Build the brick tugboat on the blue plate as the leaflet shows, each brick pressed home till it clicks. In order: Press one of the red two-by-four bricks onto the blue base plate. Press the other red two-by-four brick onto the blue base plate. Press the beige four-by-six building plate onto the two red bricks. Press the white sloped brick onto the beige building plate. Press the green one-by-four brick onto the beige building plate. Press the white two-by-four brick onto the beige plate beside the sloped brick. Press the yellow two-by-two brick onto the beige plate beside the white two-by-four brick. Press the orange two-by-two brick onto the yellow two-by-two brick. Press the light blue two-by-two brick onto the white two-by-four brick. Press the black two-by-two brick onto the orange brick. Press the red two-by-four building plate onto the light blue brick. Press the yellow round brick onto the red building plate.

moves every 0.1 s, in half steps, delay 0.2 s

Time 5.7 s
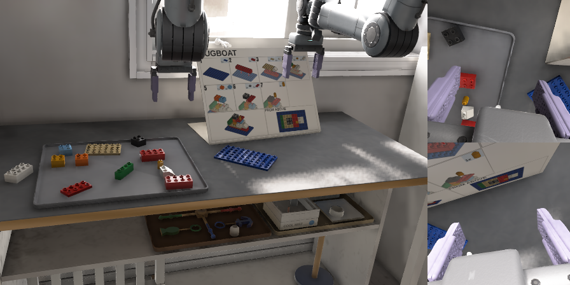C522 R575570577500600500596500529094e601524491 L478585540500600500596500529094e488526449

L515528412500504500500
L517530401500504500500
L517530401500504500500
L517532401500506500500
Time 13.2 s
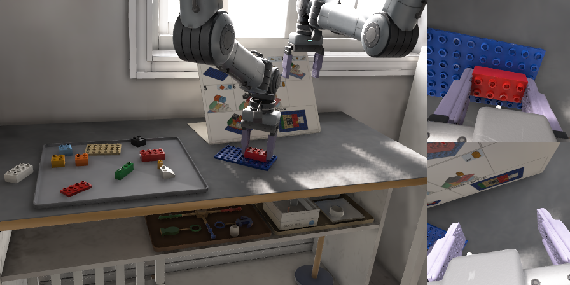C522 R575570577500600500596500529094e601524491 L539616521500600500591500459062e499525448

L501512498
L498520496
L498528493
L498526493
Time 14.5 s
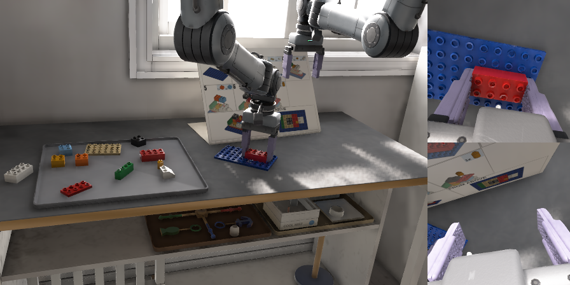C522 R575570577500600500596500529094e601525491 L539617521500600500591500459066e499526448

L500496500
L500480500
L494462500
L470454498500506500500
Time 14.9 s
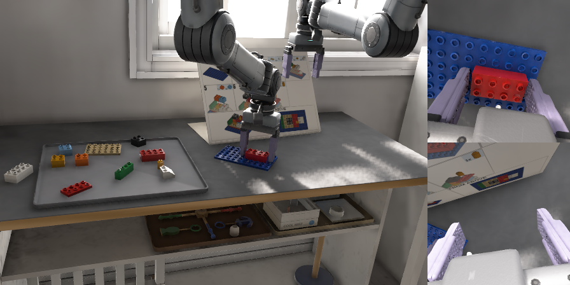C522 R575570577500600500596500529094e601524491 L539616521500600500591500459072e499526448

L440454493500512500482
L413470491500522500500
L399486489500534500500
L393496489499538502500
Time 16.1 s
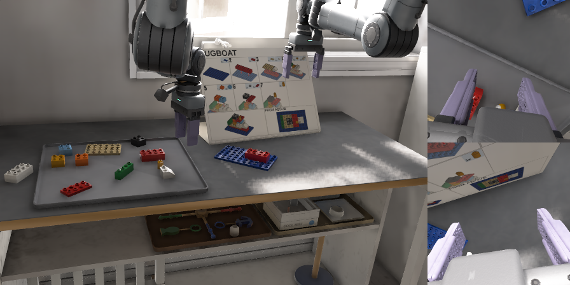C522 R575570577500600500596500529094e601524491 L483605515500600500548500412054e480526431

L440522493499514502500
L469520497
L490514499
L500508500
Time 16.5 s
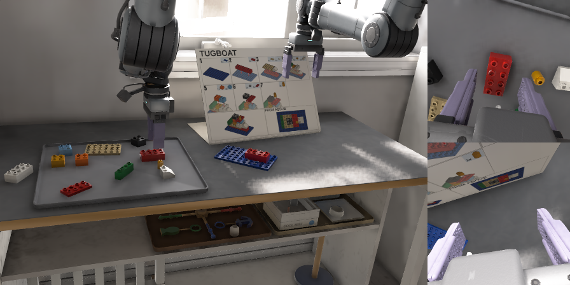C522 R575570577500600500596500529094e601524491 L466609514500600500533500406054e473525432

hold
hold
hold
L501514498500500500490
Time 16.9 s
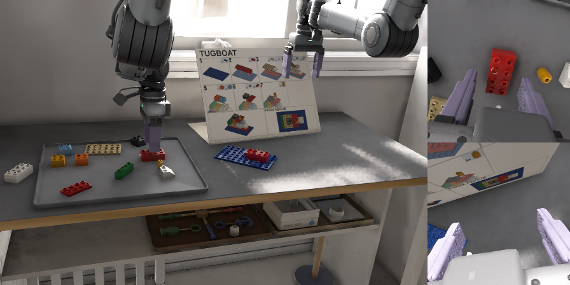C522 R575570577500600500596500529094e601524491 L466610514500600500533500406054e473525433

L501526498500498500500
L500530497
L500530500
L500520500
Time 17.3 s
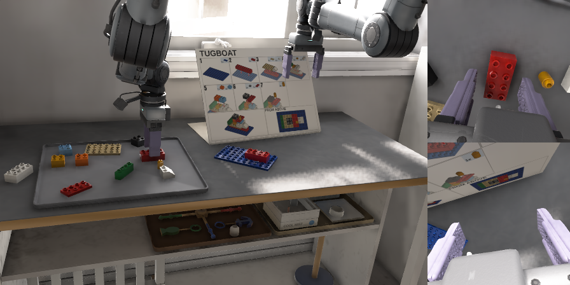C522 R575570577500600500596500529094e601524491 L466615513500600500534500406054e471525433

hold
hold
L500500500500500500460
L500500500500500500460
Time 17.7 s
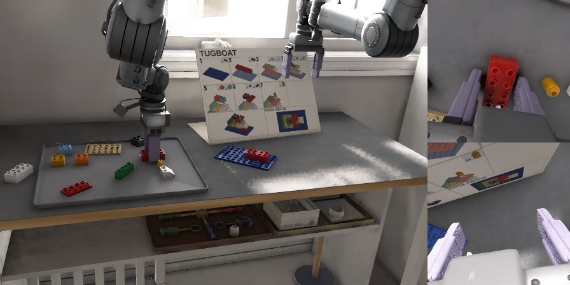C522 R575570577500600500596500529094e601524491 L466617513500600500534500406044e470525434

L500500500500500500469
hold
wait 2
L500482500
L506464502
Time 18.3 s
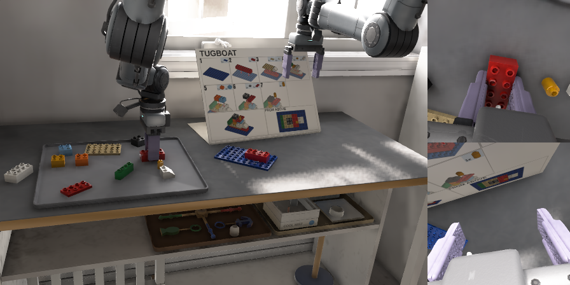C522 R575570577500600500596500529094e601524491 L466617513500600500534500406030e470525434

L529454506500508500500
L555452513500516500500
L574464519500524500500
L581480520500532500500
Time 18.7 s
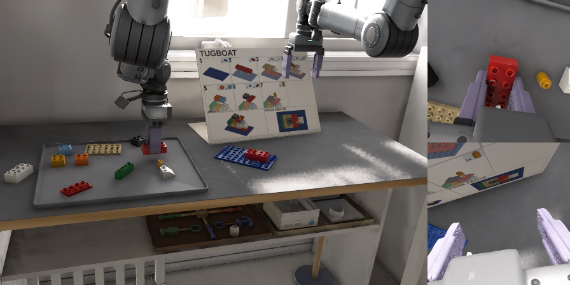C522 R575570577500600500596500529094e601524491 L470609514500600500531500405030e474526432

L582492521500534500500
L582496521500534500500
L582498521498536499500
L582498521498536499500
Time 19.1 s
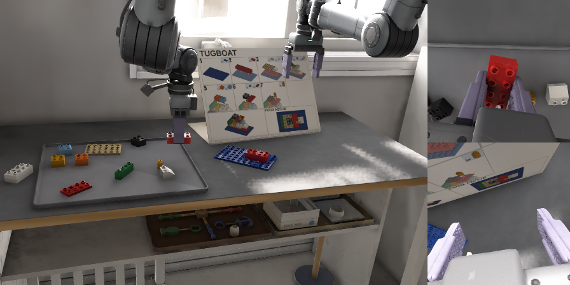C522 R575570577500600500596500529094e601524491 L488605519499600500507500400030e476526437

L584498522501534498500
L585498521501534498500
L584502520500534500500
L581506520500532500500
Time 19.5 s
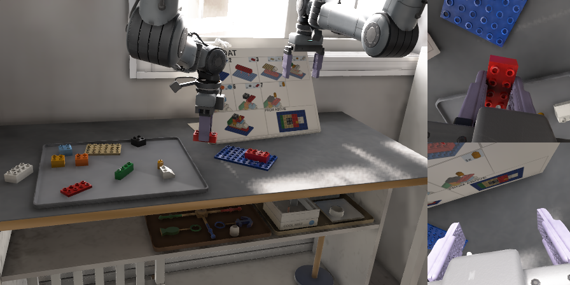C522 R575570577500600500596500529094e601524491 L506605524500600500480500402030e479525447

L565514517500522500500
L545520512500512500500
L522518506
L507510501
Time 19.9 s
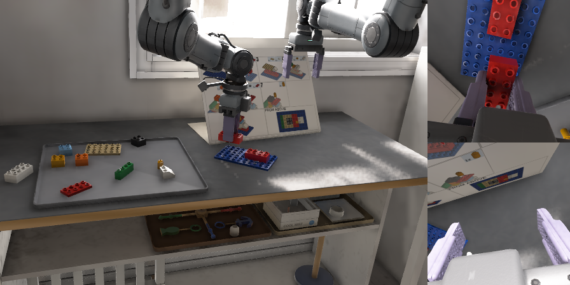C522 R575570577500600500596500529094e601524491 L521606527499600500462500408030e482524455

L500506500
hold
L500500500
hold
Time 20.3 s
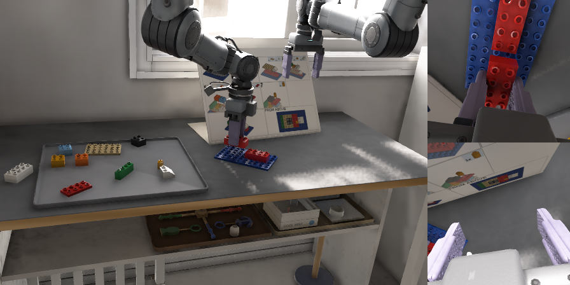C522 R575570577500600500596500529094e601524491 L524609528499600500460500408030e483523458

L498502499
L500512500500502500500
L501522498
L504526498
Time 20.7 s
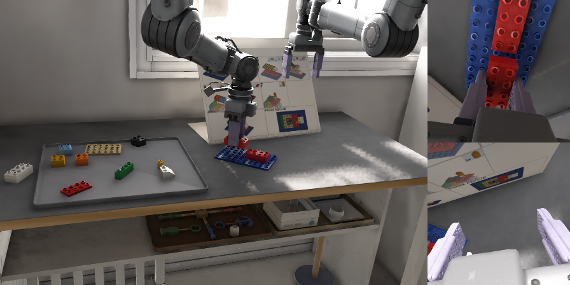C522 R575570577500600500596500529094e601524491 L524610528499600500460500408030e483523458

L503524500
L503516500
L500510500
hold
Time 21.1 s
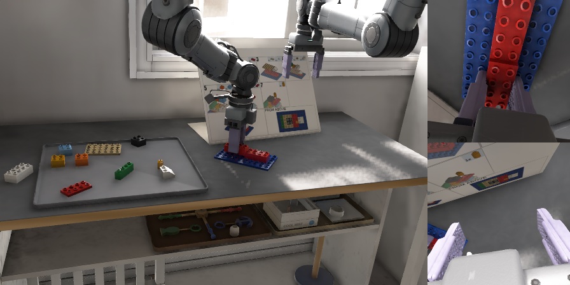C522 R575570577500600500596500529094e601524491 L524615528499600500459500409030e483523460

hold
L501502498
hold
L501508498
L500514497
L501522496
L500528494
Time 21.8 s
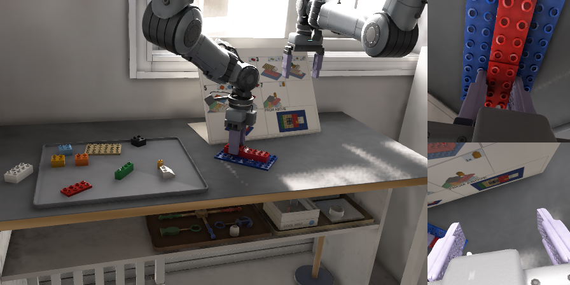C522 R575570577500600500596500529094e601524491 L524616528499600500459500409030e483522461

L500524494
hold
hold
L498512496
L498504499498500499510
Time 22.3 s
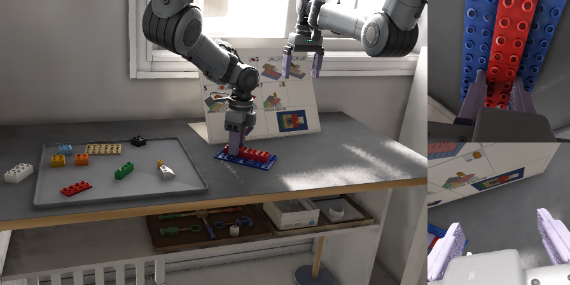C522 R575571577500600500596500529094e601524490 L524617528499600500459500409030e483522461

L498500499
hold
hold
hold
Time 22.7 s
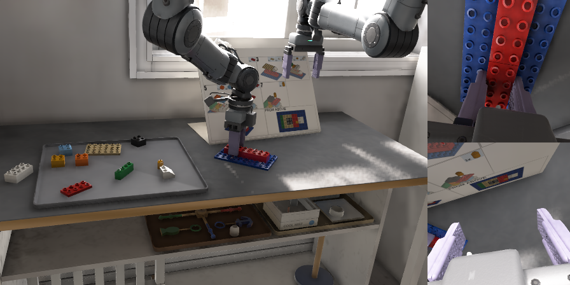C522 R575570577500600500596500529094e601525491 L524617528500600500459500409030e483523461

L502500501
L502496501
L500482500
L496464499e497506476
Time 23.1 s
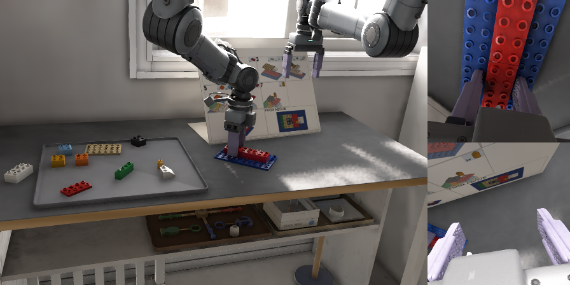C522 R575570577500600500596500529094e601524491 L524616528500600500459500409040e483522461

L473454498500498500500e490508465
L447454497500496500540e483508461
L418468497500488500540
L400484496500482500540
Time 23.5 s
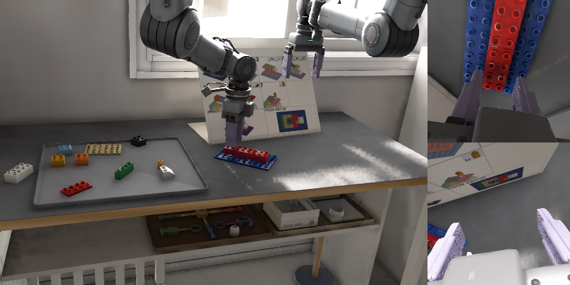C522 R575570577500600500596500529094e601524491 L521608527500600500460500408040e482524456

L395496493500480500540
L395500493500480500500
L393500495500480500500
L393500495500478500500
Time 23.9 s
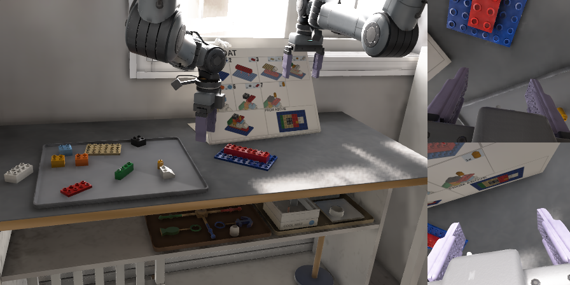C522 R575570577500600500596500529094e601524490 L496605526500600500474500403080e475525447

L395500493499478502500
L396502492499480502500
L395502493500480500500e476494495
L393500495500480500500e477494499
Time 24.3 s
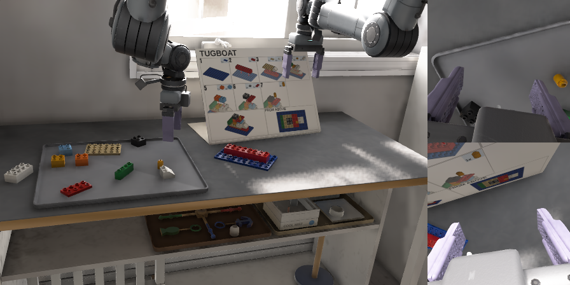C522 R575570577500600500596500529094e601524491 L473605525500600500490500400086e469524445

L396500495500478500500
L395500496502478501500
L395502496502480501500
L399506494499482502500
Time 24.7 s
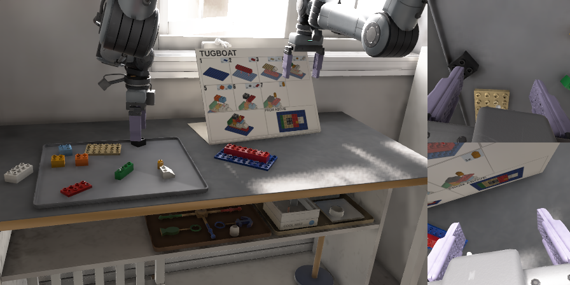C522 R575570577500600500596500529094e601524490 L449605523500600500507500400086e463522445

L420514494499488502500
L444522497
L473520498500498500500
L492512501
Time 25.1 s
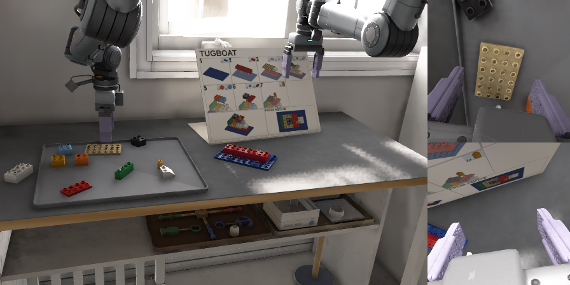C522 R575570577500600500596500529094e601524490 L431608522500600500516500401086e455518449

L500508500
hold
hold
hold
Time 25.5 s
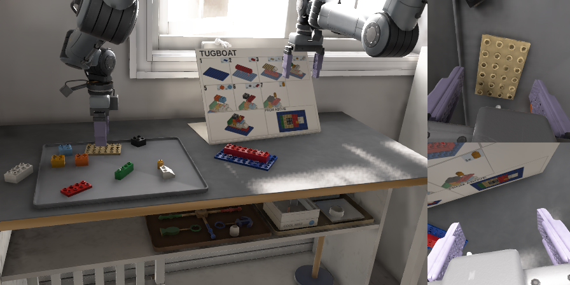C522 R575570577500600500596500529094e601524491 L430610522500600500516500401086e454517450

L501514498500500500490
L501530498
L500538500
L500536500
L500522500
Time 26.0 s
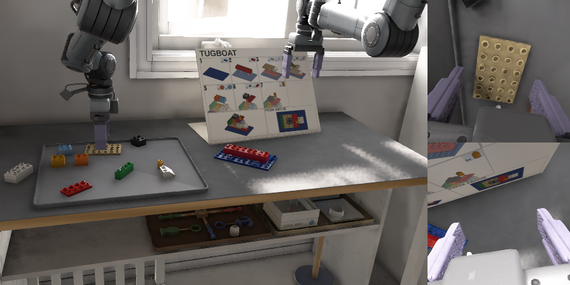C522 R575570577500600500596500529094e601524491 L431615522500600500516500401086e454517452

L501512493499500502460
L502512489497500500460
L505512491496500499460
L507512492494500498490
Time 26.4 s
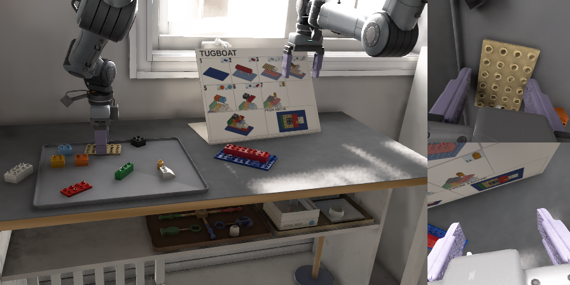C522 R575570577500600500596500529094e601524491 L430617523499600502516502401057e453517451

L505512491497500497490
L505512491497500497490
hold
hold
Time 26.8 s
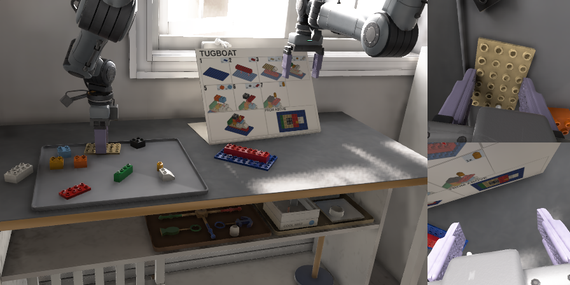C522 R575570577500600500596500529094e601524490 L430617523499600502516502401056e453517451

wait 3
L502506494
L501500496
L504500490
L507500482
L510500477
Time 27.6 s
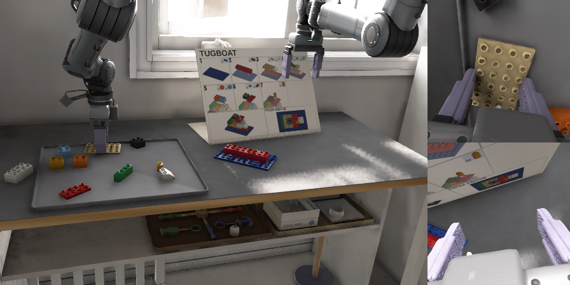C522 R575570577500600500596500529094e601524491 L430617523500600501516501401056e453517452

L507500477498500499522
L503500487
hold
L502500501500500500500
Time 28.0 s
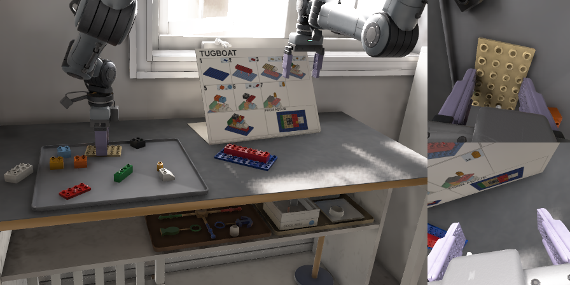C522 R575570577500600500596500529094e601524491 L431617518500600500516500401056e454518448

hold
hold
hold
hold
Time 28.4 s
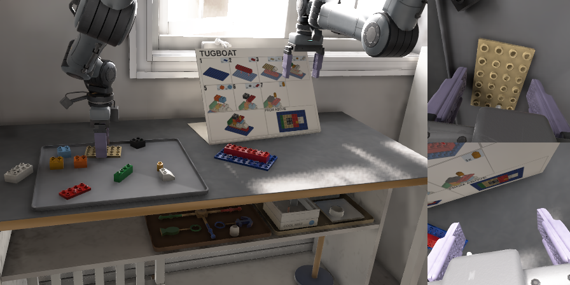C522 R575570577500600500596500529094e601524491 L431617518500600500516500401078e454518448

L500504500
L500508500500502500500
L500508500
L500506500
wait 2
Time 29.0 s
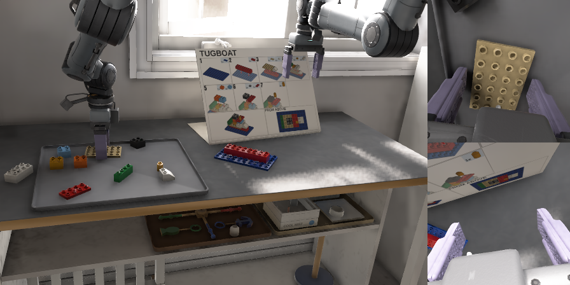C522 R575570577500600500596500529094e601524491 L431618518500600500515500401078e454518448

L502500501500500500460
L500500500500500500460
L500500500500500500460
hold
L500500500500500500460
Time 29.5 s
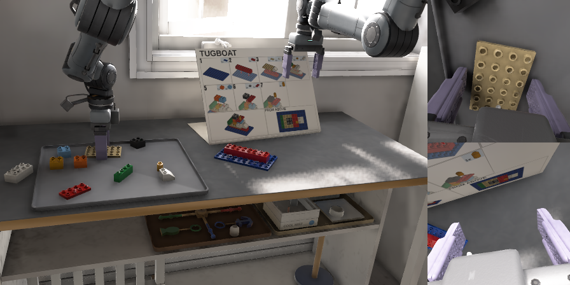C522 R575570577500600500596500529094e601524491 L431618518500600500515500401071e454518448

L500500500500500500490
L500500500500500500490
L500500500500500500490
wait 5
L502480501
L509460502e511508481
L533452502500504500500
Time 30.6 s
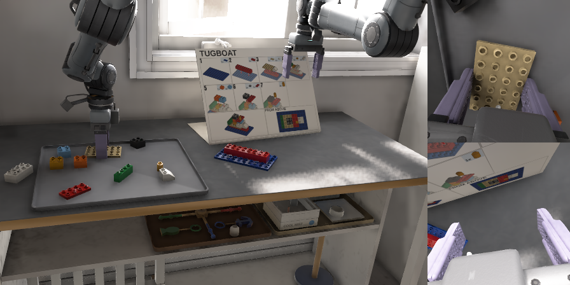C522 R575570577500600500596500529094e601524491 L431618518500600500516500401062e454518448

L567454502500508500500
L590468506500512500500
L601484508498516499500
L607494508498520499500
